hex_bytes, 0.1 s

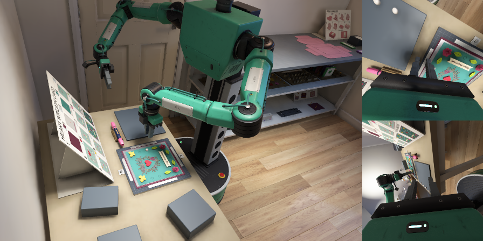R -269 721 1145, 39 44 -81, -18 90 40, 31. L -36 760 850, 0 100 0, 64 0 -77, 17. Base. Camera 1666, 9 62 78, 99 -14 0

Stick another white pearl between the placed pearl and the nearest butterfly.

800800800800800800B748E57297FD7FE7FE89BD7C800800800
